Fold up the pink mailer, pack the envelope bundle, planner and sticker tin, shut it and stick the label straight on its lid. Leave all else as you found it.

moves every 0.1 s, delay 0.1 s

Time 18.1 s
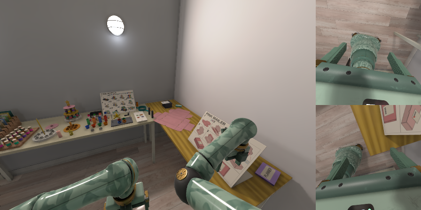C524 R580615330500600500597500524110e522587297 L472627296500600500597500525110e407586270 E485524

hold
E502510
E506535
E513570
E518601
E521617
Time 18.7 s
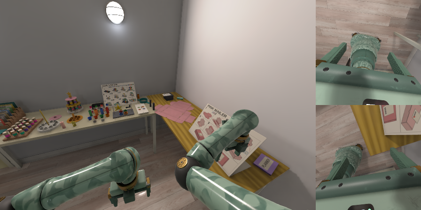C534 R584611329500600500598500521110e524583298 L475623298500600500598500522110e408582274 E487533

E520613
E516590
hold
hold
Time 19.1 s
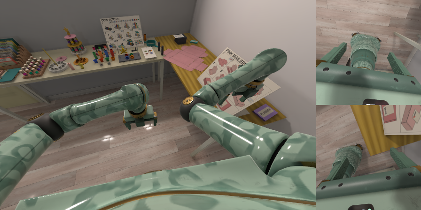C559 R591602329500600500599500513110e530574302 L480614306500600500599500514110e412573287 E491559

hold
hold
hold
hold
hold
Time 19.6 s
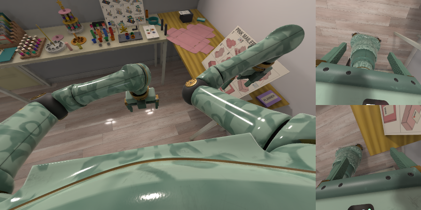C562 R592601329500600500599500512110e531573303 L481613308500600500599500513110e413572289 E492562

hold
B502501500
B504502500
B507504500
B510506500
B513507500
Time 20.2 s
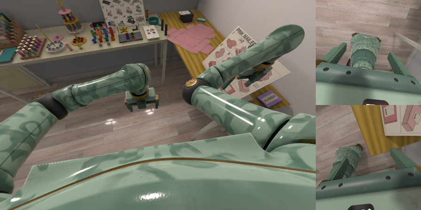C562 R592601329500600500599500512110e530573304 L481613308500600501599500513110e412572290 E492562

B516508500
R500500500 L500500500 B518510500
B520511500
B522512500
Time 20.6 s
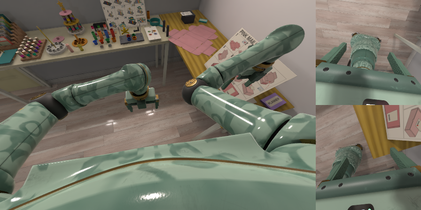C562 R592601329500600500599500512110e530573304 L481613308500600500599500513110e412572290 E492562

B525513500
B526514500
B527515500
B528516500
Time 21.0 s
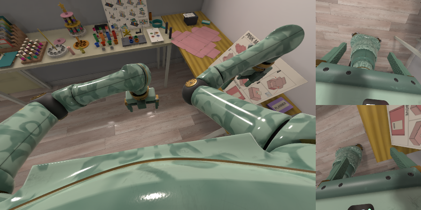C562 R592601329500600500599500512110e530573304 L481613308500600500599500513110e412572290 E492562

B529516500
B530516500
B530516501
B530516501
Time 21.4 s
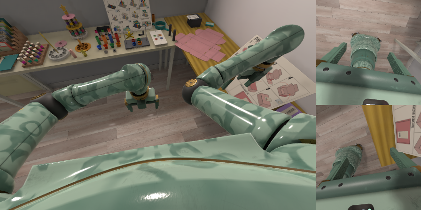C562 R592601329500600500599500512110e530573304 L481613308500600500599500513110e412572290 E492562

B530516500
B529516500
B528516500
B527515500
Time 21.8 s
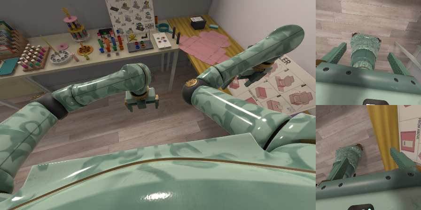C562 R592601329500600500599500512110e530573304 L481613308500600500599500513110e412572290 E492562

B526514500
B525513500
B523512500
B520511500
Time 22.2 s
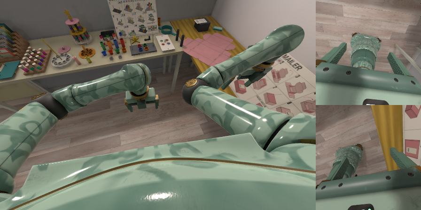C562 R592601329500600500599500512110e530573304 L481613308500600500599500513110e412572290 E492562

B518510500
B515508500
B513507500
B510506500
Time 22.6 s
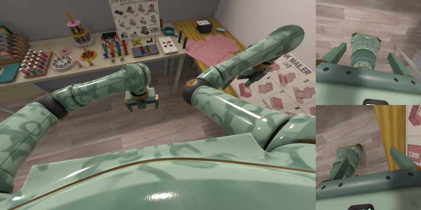C562 R592601329500600500599500512110e531573303 L481613308500600500599500513110e412572289 E492562

B508504500
B505502500
hold
hold
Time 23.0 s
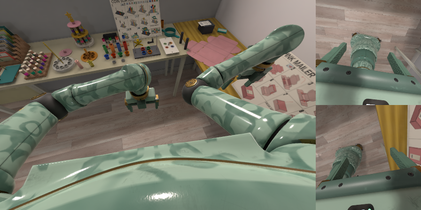C562 R592601329500600500599500512110e531573303 L481613308500600500599500513110e413572289 E492562

hold
hold
hold
hold
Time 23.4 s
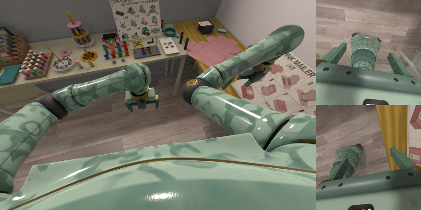C562 R592601329500600500599500512110e531573303 L481613308500600500599500513110e413572289 E492562

R501500499
R503500498500499499500
R507501497501499498500
R511502495501498497500
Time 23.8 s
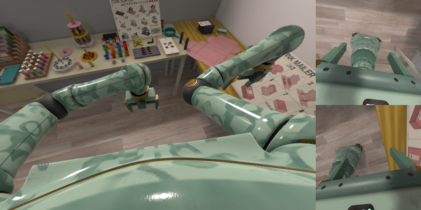C562 R594601328502600500599498513110e532574302 L481613308500600500599500513110e413572289 E492562

R514503493502498495500
R517503492502497494500
R520503491502495493500
R523503490502494492500
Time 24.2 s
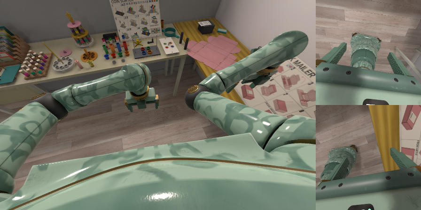C562 R600602325510599503598490518110e536580299 L481613308500600500599500513110e413572289 E492562

R526502488502493490500
R527500488501491489500
R528498487501489487500
R528496487501487486500e526528473
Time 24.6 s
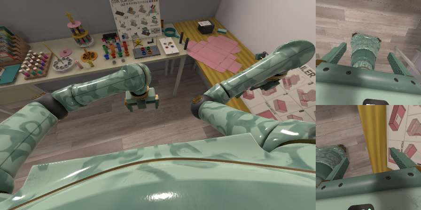C562 R611602320525597507592474530110e543590293 L481613308500600500599500513110e413572289 E492562

R527494487500484484500e529529469
R526492488498481483500e530526466
R524489490495478481500e532524463
R521486493492474479500e536521459
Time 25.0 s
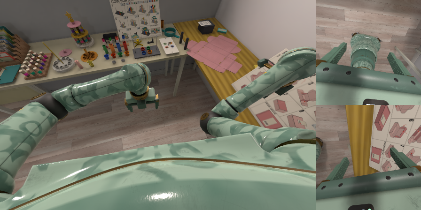C562 R622599316545588513572456554110e555601279 L481613308500600500599500513110e413572289 E492562

R517486496487470477500e539518456
R512487501483466475500e542513453
R505490505479463474500e544508450
R497494509474459472500e546501449
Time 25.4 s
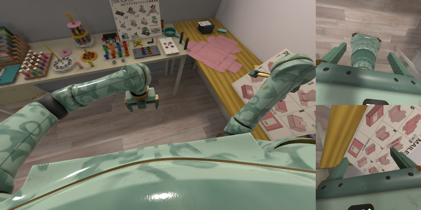C562 R627594316566573520521457588110e572606259 L481613308500600500599500513110e413572289 E492562

R488496515471457467500e546494452
R481493524472459462500e542490462
R475486534478462457500e537487475
R471474543487465452500e537483486
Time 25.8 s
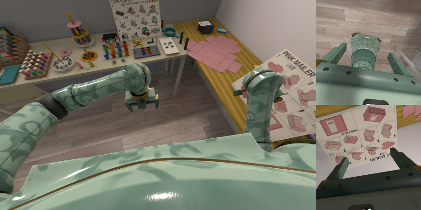C562 R620590326581544539455503589110e589603244 L481613308500600500599500513110e413572289 E492562

R466458549498467447500e542477497
R456445551508467446500e546471506
R440446550513464450500e541470514
R423455547513461459500e530475521
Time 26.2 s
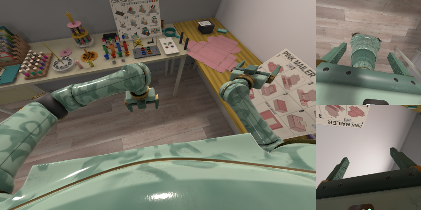C562 R602572346564485575436544563110e605593245 L481613308500600500599500513110e413572289 E492562

R410466542510460469500e516484526
R403472534508460476500e505490530
R398477525506460479500e499493532
R397482515505460479500e497493533
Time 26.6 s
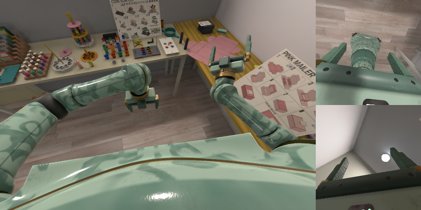C562 R563561361505461592431565531110e608589257 L481613308500600500599500513110e413572289 E492562

R399488505504461479500e496492533
R402496494503462478500e496490533
R408504485502463476500e496488533
R417512478502464475500e497486532
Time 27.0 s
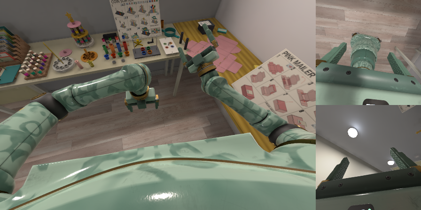C562 R523561360447466578446584500110e606586270 L481613308500600500599500513110e413572289 E492562

R427519473501465474500e496485531
R439527470499467472500e496484530
R451532468499470471500e496483528
R463536468499473470500e495482527
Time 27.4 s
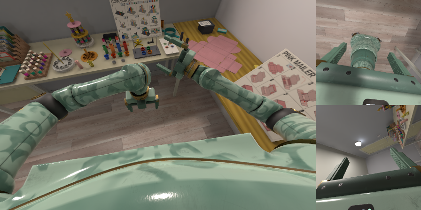C562 R497573348411495544486597482110e604580281 L481613308500600500599500513110e413572289 E492562

R476539470499475470500
R489541473499477469500
R500541478500480469500
R510540483501482469500
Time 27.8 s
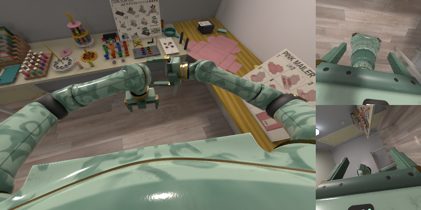C562 R491591336408536514533593483110e603573290 L481613308500600500599500513110e413572289 E492562

R519537488501485469500
R526533493501487470500
R531529497501489471500e496483515
R535525500501490472500e496484513
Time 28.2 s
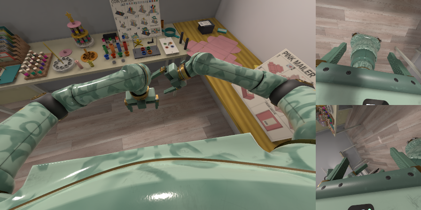C562 R501606332430571498571570494110e602565297 L481613308500600500599500513110e413572289 E492562

R537520503502492473500e496484512
R538514506503493475500
R537511507503495476500
R536507509503496478500
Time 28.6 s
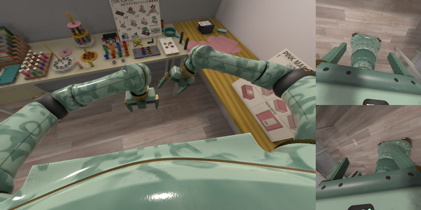C562 R516613334460591495591540504110e601558301 L481613308500600500599500513110e413572289 E492562

R534503510503496480500
R531500510503496483500
R528498510503497485500
R524497509503498487500
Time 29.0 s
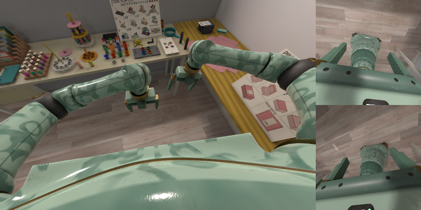C562 R530614337484599497598516510110e601553303 L481613308500600500599500513110e413572289 E492562

R520497507502499489500
R516497506502499491500
R512498504502499493500
R508498503501499495500
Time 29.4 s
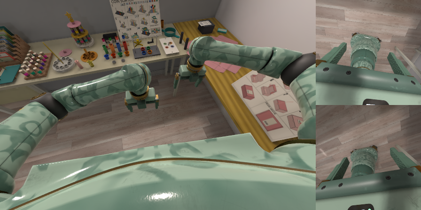C562 R537613340498600500599502512110e601550304 L481613308500600500599500513110e413572289 E492562

R504499501
hold
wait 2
R500499500 B501500499
B502501498
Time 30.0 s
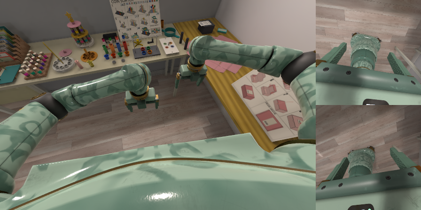C562 R538613340500600500599500513110e601550305 L481613308500600500599500513110e413572289 E492562

B503502497
B504502496
B506502494
B507503493
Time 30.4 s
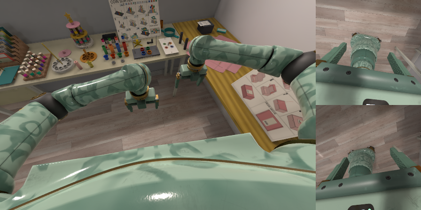C562 R538613341500600500599500513110e601549305 L481613308500600500599500513110e413572290 E492562

B508503492
B509504491
B510504490
B511505489
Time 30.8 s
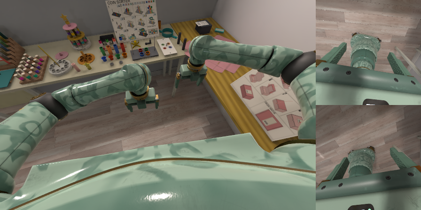C562 R538613341500600500599500513110e600549305 L481613308500600500599500513110e413572290 E492562

B512505488
B514506486
B515506485
B515507484
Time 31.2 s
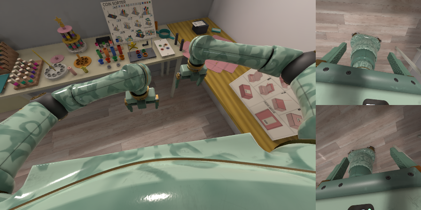C562 R538613341500600500599500513110e601550305 L481613308500600500599500513110e413572290 E492562

B516507484
B518507483
B519507482
B519508480
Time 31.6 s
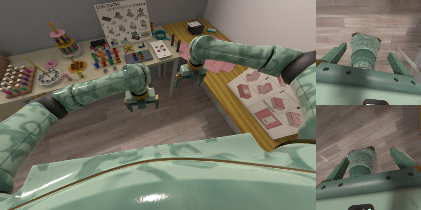C562 R538613341500600500599500513110e601550305 L481613308500600500599500513110e413572291 E492562

B520509479
B521509478
B522509478
B523509477
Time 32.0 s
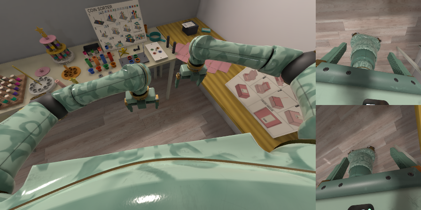C562 R538613341500600500599500513110e601550305 L481613308500600500599500513110e413572291 E492562

B524510476
B525510475
B525510475
B526511474
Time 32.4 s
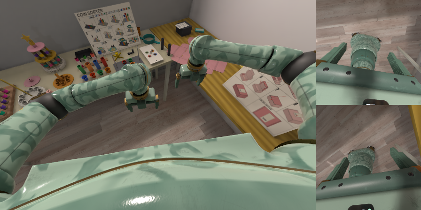C562 R538613341500600500599500513110e601550305 L481613308500600500599500513110e413572291 E492562

B527511474
B528511473
B528511472
B528512471
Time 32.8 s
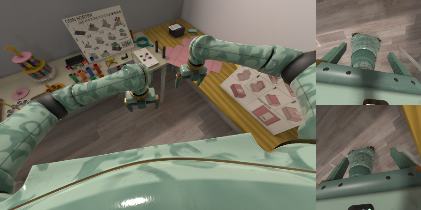C562 R538613341500600500599500513110e601550305 L481613308500600500599500513110e413572291 E492562

B529512471
B529512471
B530512470
B530512470
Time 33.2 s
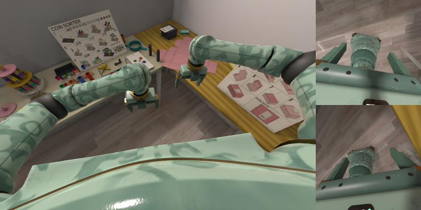C562 R538613341500600500599500513110e601550305 L481613308500600500599500513110e413572291 E492562

B531512469
B531513469
B531513469
B531513469
